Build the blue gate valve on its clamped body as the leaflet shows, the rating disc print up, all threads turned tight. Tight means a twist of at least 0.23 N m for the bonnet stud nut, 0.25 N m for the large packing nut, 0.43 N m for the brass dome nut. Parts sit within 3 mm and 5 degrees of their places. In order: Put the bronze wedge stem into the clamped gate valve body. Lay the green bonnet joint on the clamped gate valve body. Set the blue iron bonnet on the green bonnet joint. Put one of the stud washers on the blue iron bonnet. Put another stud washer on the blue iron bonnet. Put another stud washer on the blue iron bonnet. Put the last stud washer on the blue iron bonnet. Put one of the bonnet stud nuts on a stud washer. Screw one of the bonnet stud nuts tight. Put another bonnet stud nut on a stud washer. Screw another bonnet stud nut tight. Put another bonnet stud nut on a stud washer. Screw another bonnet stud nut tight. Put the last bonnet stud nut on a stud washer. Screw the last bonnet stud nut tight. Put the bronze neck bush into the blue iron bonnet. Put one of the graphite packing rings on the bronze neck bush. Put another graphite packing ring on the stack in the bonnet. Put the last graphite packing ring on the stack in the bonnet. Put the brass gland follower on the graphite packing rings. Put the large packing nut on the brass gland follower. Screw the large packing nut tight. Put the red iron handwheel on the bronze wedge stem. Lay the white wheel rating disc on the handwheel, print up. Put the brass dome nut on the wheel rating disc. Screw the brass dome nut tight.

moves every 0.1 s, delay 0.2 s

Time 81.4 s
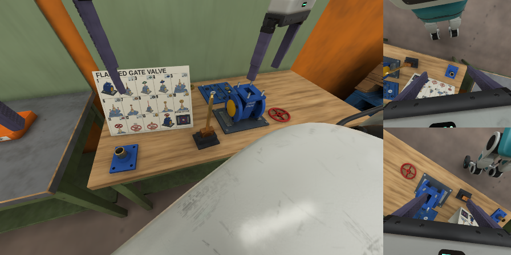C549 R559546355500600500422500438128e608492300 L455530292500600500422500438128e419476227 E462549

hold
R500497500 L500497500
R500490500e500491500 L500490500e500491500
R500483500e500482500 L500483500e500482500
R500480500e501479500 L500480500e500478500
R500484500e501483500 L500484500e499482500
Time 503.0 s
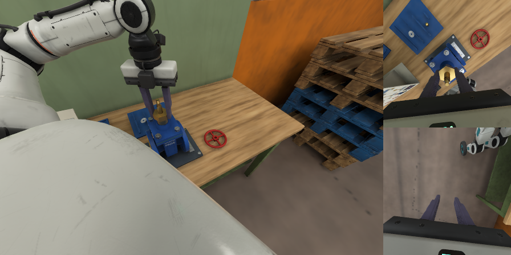C549 R665549199500600500455500589046e601489159 L474574332500600500600500493046e402524325 E540549

L500500500500512500490e499497499
L500500500500518500500
L500500500500520500500
L500500500500520500500
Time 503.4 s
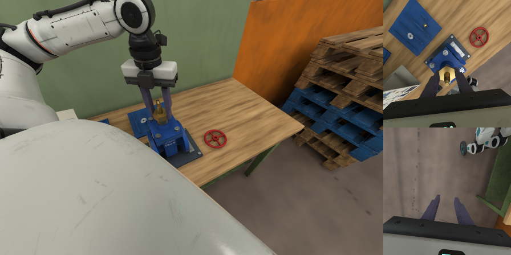C549 R665550199500600500455500589046e601489159 L474574332500600500599500485045e401523325 E540549

L500500500500521500500
L500500500500517500500
hold
hold
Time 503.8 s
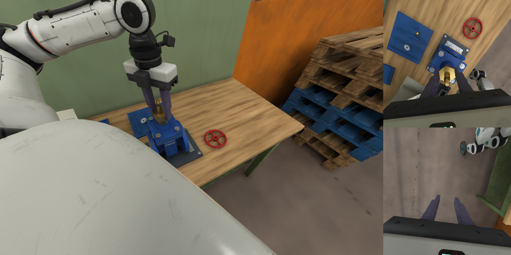C549 R665549199500600500455500589046e601489159 L474574332500600500591500458045e402523325 E540549

hold
L500500500500503500515
hold
hold
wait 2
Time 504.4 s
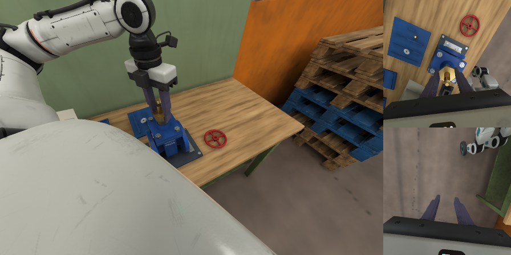C549 R665549199500600500455500589046e601489159 L475574332500600500588500452045e402523325 E540549

hold
hold
hold
L499489500
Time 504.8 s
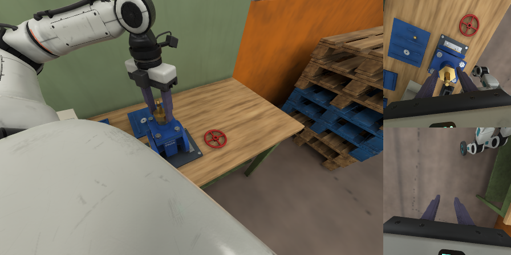C549 R665549199500600500455500589046e601489159 L474574332500600500587500451060e402523325 E540549

L499477500
L501464500
L503457501500500500510e510478503
L515462505
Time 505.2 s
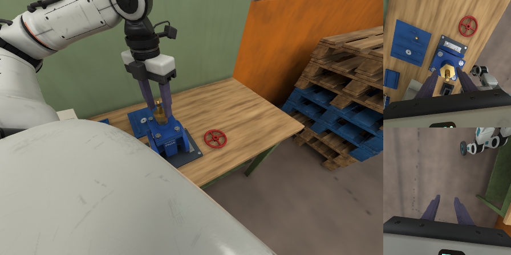C549 R665549199500600500455500589046e601489159 L474567332500600500587500451060e402522325 E540549

L528477509500501500524
L539501512500502500500
L543522514500502500514
L544532515500502500500e535490514
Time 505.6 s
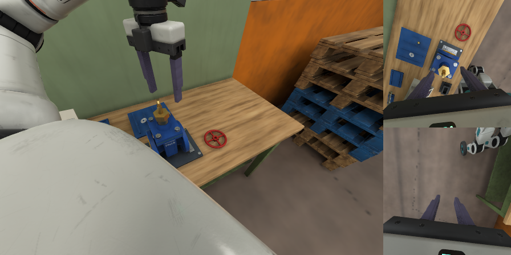C549 R665550199500600500455500589046e601489159 L483554335500600500586500450084e410511328 E540549

L543534515500503500508e536493513
L540538514501503499500e534499512
L536542512501502499506e531505512
L533545511501502499500e530509511
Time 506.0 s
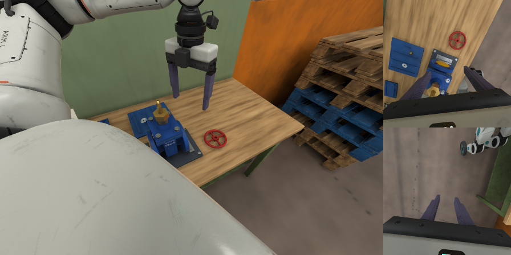C549 R665549199500600500455500589046e601489159 L501567341499600499584501446107e425506335 E540549

L531547510500502499507e530512510
L530548510500502499500e530515509
L529548511501502498506e531517508
L529549510501503499500e532518506
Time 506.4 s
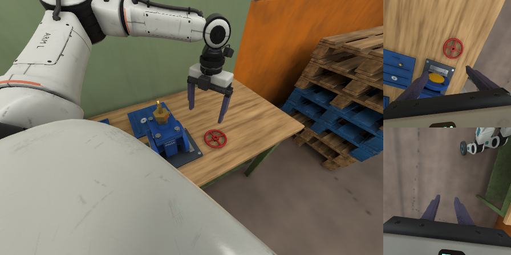C549 R665550199500600500455500589046e601489159 L515587346499600499583501444120e440509340 E540549

L528549510e533522505
L524548508501502499500e529523503
L518547506e523521501
L510539504
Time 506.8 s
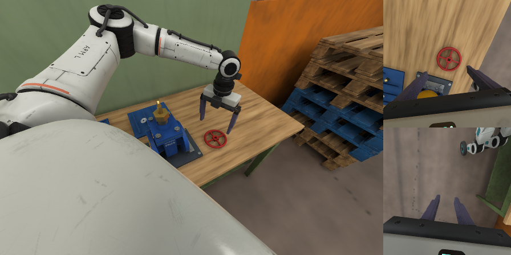C549 R665550199500600500455500589046e601489159 L528608350499600499581501441126e455517343 E540549

L503528502
L500516501
hold
hold
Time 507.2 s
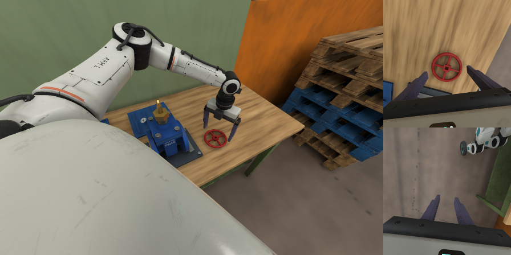C549 R665549199500600500455500589046e601489159 L531622351499600500580500441126e463525343 E540549

hold
hold
L499507500500501500500
L499513500
L499518500
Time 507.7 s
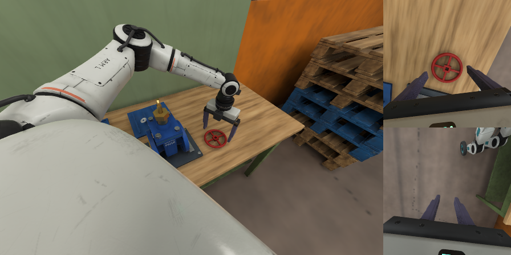C549 R665549199500600500455500589046e601489159 L532623352500600500580500440126e463526343 E540549

L500520500
L500517500
L500511500
L500506500
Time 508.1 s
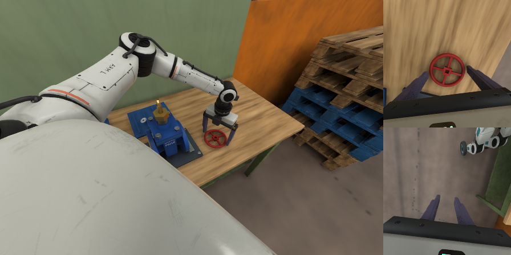C549 R665549199500600500455500589046e601489159 L531631352500600500580500440126e464530343 E540549

hold
L501501500
L501500500500500499486
L500500500
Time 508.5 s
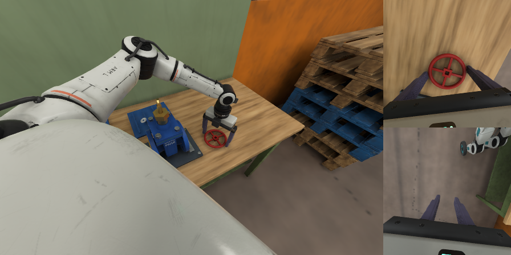C549 R665549199500600500455500589046e601489159 L531633352500600500580500440126e465532343 E540549

L500500500500500500500
L500500500
L500500500
hold
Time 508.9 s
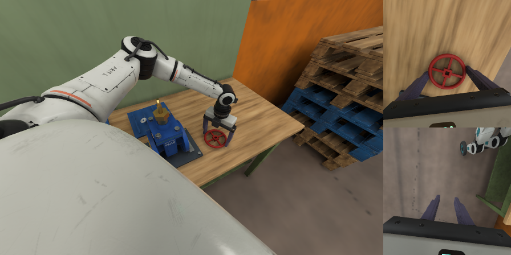C549 R665549199500600500455500589046e601489159 L531633352500600500580500440119e465532343 E540549

L500500500500500500492
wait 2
L500493500
L499484500e497488500
L498471499e493480500
L494460497
L488452495
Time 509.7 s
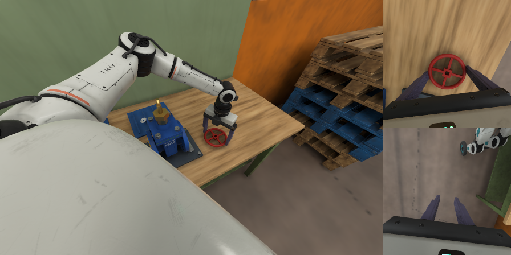C549 R665549199500600500455500589046e601489159 L531629352500600500580500440119e464530343 E540549

L483448493
L480448491e472474497
L478448490e472474495
L478448489
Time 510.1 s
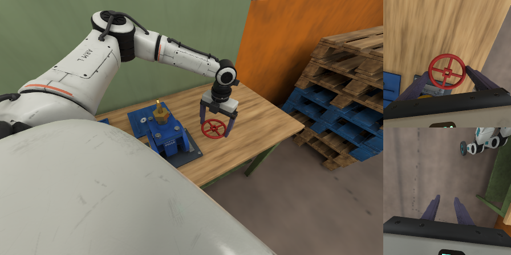C549 R665549199500600500455500589046e601489159 L525608349501600500580500440119e455520343 E540549

L478448490
L478448490
L478448490e476484491
L478448490e478483490
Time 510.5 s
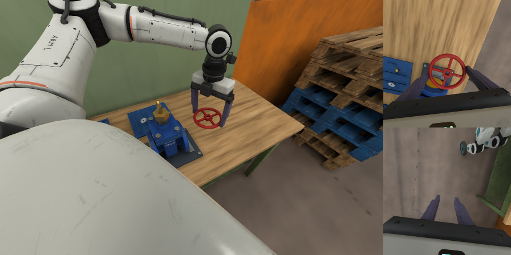C549 R665550199500600500455500589046e601489159 L516586345501600500580500440119e442511340 E540549

L477449489e479485489
L474451488e478489489
L470453487e477492489
L466456485e474496489
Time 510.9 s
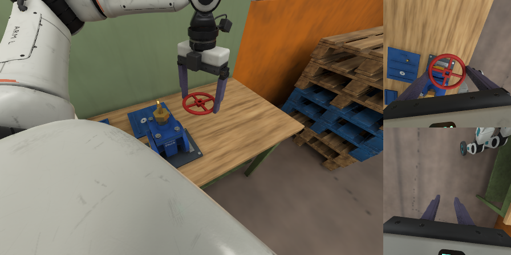C549 R665550199500600500455500589046e601489159 L506564340501600500580500440119e432504336 E540549

L463461483e473499488
L460464482e473502488
L459468482e473505488
L460484483e473511489
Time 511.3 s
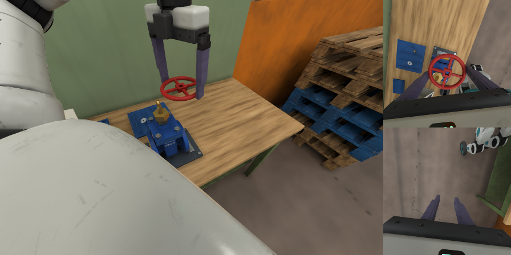C549 R665549199500600500455500589046e601489159 L491547333501600500580499440119e420503331 E540549

L465501484
L479514490
L493519497
L500514500
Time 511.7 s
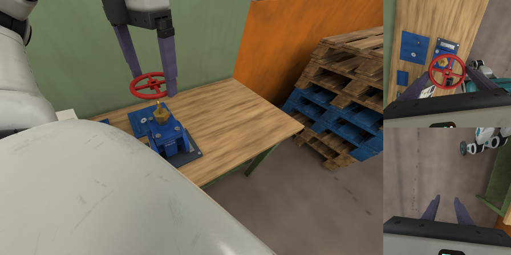C549 R665549199500600500455500589046e601489159 L475543326501600501580500440119e409508326 E540549

hold
hold
hold
hold
hold
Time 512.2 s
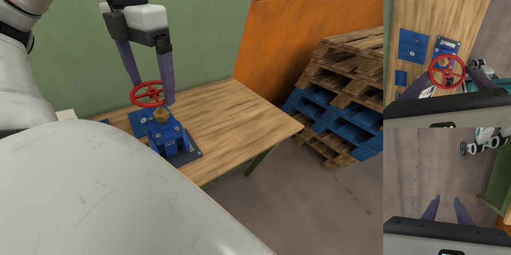C549 R665550199500600500455500589046e601489159 L475548326500600500580500440119e406512326 E540549

hold
L500502505
L500507511
L500510515
L500512514
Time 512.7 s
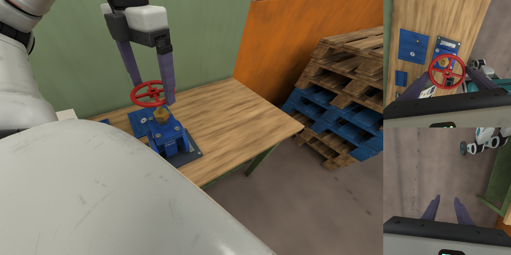C549 R665550199500600500455500589046e601489159 L475548327500600500580500440119e406512326 E540549

L500513509
L500513503
L500510500
L500507500
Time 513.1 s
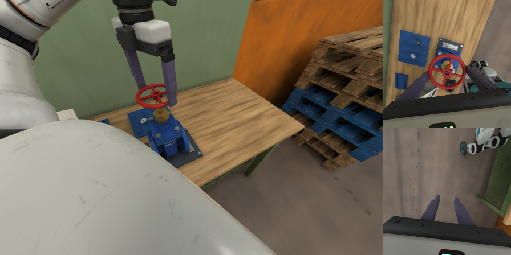C549 R665549199500600500455500589046e601489159 L475554332500600500580500440119e405515326 E540549

L500507499
L500507499
L500506500
L500506500
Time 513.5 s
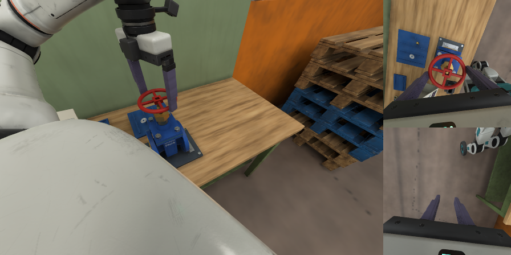C549 R665550199500600500455500589046e601489159 L475558332500600500580500440119e404517326 E540549

L500506500
L500505500
L500503500
hold
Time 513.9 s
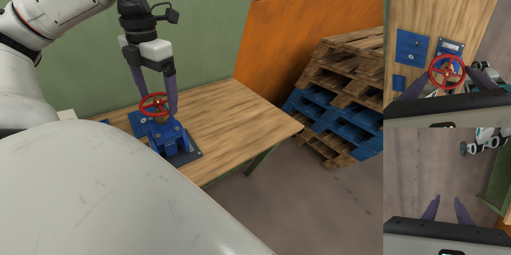C549 R665550199500600500455500589046e601489159 L475562332500600500580500440119e404519326 E540549

hold
hold
hold
hold
L500501500500500500510
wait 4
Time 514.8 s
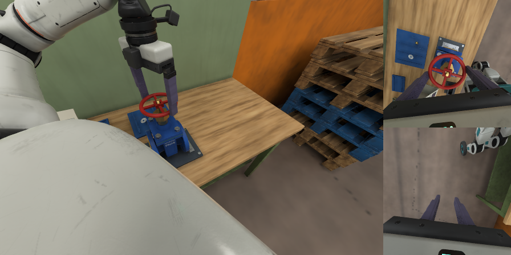C549 R665550199500600500455500589046e601489159 L475562332500600500580500440119e404519326 E540549

hold
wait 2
L500489500
L500478501500499500497
L499470506500496500500e505485500
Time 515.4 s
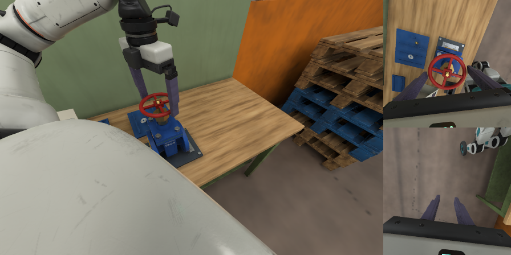C549 R665550199500600500455500589046e601489159 L474562332500600500580500440128e403519326 E540549

L496468512499491500490
L494477518498486500500
L494491523498483501494
L494499525498482501500
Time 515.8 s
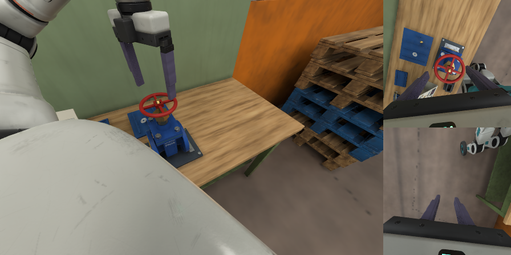C549 R665550199500600500455500589046e601489159 L473549336501600499585499448118e405514326 E540549

L493501525498481501494
L493501525499481501500
L494501525499482501493
L494501524499482501500
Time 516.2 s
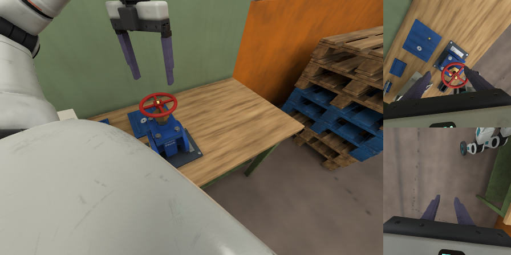C549 R665550199500600500455500589046e601489159 L470548346501600495596498474106e406514327 E540549

L493501524499482501494
L492503523499482501500e501498500
L492506520498481500494e499499499
L492511518499481500500
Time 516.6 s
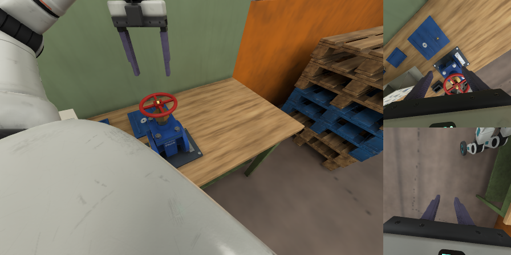C549 R665550199500600500455500589046e601489159 L467549357501600493600499501093e408514328 E540549

L490515515499482500493
L489518513499482499500
L489519513499482499494
L489520512498482499500
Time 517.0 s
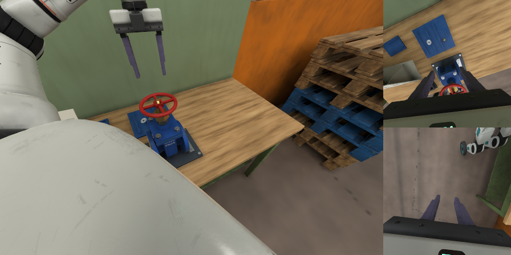C549 R665550199500600500455500589046e601489159 L463554364503600491596499529080e407515327 E540549

L489520512498482499494
L489519512499481499500
L489519512499481500494
L489520511499482500500
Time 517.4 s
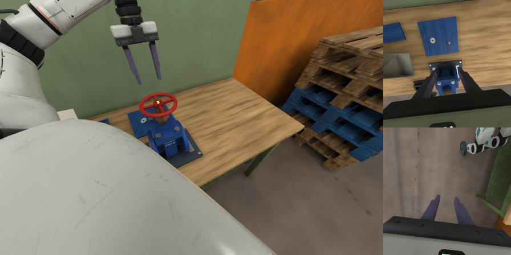C549 R665550199500600500455500589046e601489159 L458563370508599489584499554068e404520326 E540549

L489521510499482499500
L488521508499482498500
L488521506499482498496
L489521504500481498500
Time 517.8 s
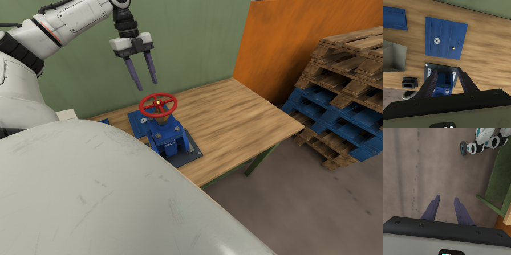C549 R665550199500600500455500589046e601489159 L453572374512599490566499576062e401525324 E540549

L489522503500481498500
L488522503500482498500
L488522503500482498497
L489522504500482498500
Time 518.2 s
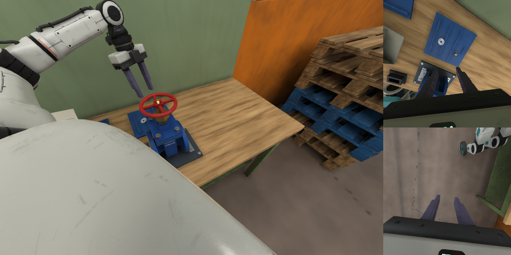C549 R665550199500600500455500589046e601489159 L448581376518598494542499591058e396531320 E540549

L488522504500482498500
L488522503500482498500e492516488
L488523503499481498496e493517489
L488522504500481498500e492514487
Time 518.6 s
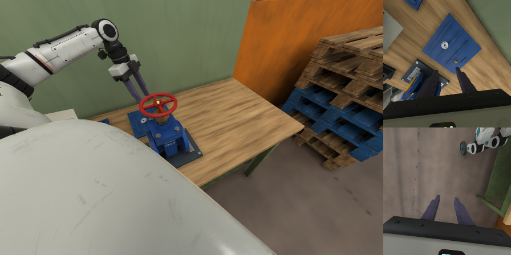C549 R665550199500600500455500589046e601489159 L443591377521598499515498599055e391536315 E540549

L487522504500482498500e493512488
L488522503500482498500
L488522504500482498497
L487523503500482498500
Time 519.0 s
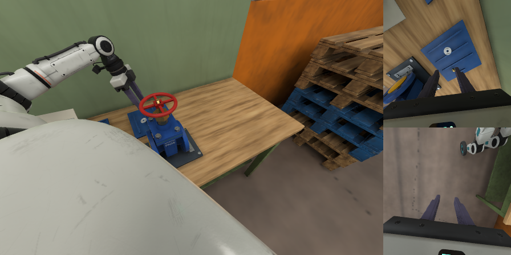C549 R665549199500600500455500589046e601489159 L438601379524597505487499599051e388543310 E540549

L486524503500482498500
L487529503500483498500
L488534503500486499500e497508491
L493532502500492499500e498502495
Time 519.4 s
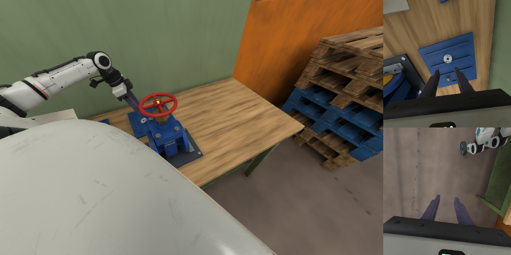C549 R665549199500600500455500589046e601489159 L432611380525596511460500592048e385547304 E540549

L498525501e499495500
L499514499e500496502
L500504500e500498501
hold
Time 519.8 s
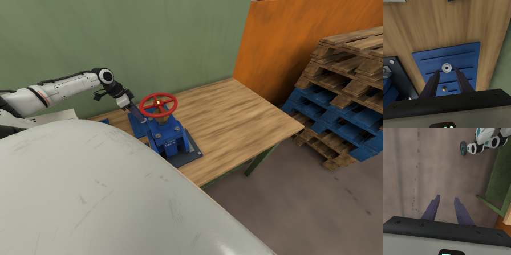C549 R665550199500600500455500589046e601489159 L429624381525596513451501587048e385547303 E540549

hold
hold
L501507500500496501500
L501513500500493502500e501489506
L502514501500495502500
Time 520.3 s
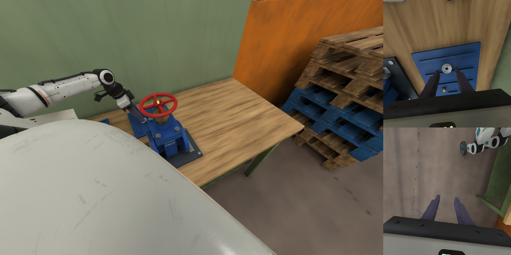C549 R665550199500600500455500589046e601489159 L429624381525596514451500587048e385547303 E540549

L502511501500498501500
L501506501e502494505
L501503500
hold
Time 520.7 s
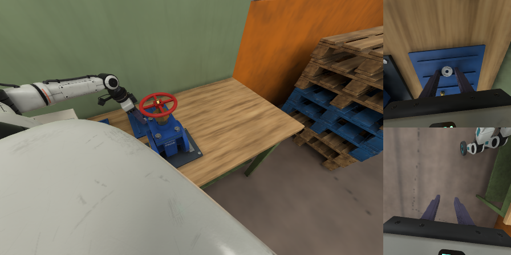C549 R665549199500600500455500589046e601489159 L430629381522596515445499584048e385543305 E540549

hold
L500500501500500500484
hold
hold
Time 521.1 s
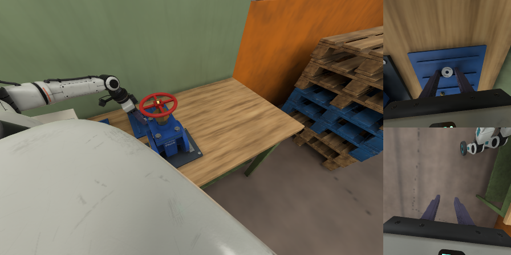C549 R665550199500600500455500589046e601489159 L430630381522596515445499584048e386542306 E540549

hold
hold
hold
hold
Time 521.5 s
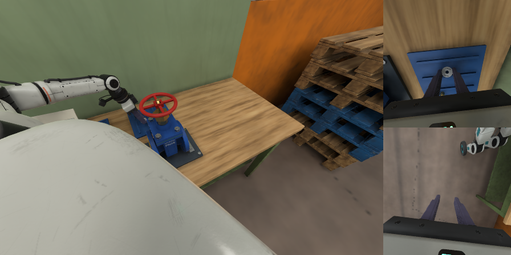C549 R665550199500600500455500589046e601489159 L430630381522596515445499584033e386542306 E540549

hold
L500494500
L501486500e498495498
L504477498
L509470497499500501500
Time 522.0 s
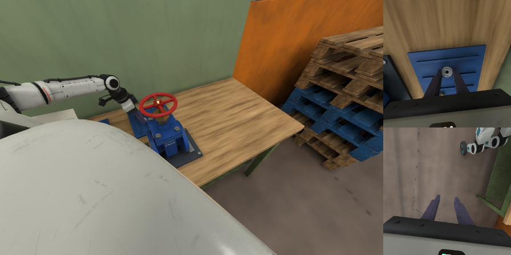C549 R665550199500600500455500589046e601489159 L430629381522596515445499584033e386542306 E540549

L517463496498500502500
L525460494498500502500
L530461492498500503500
L533462492498500503500
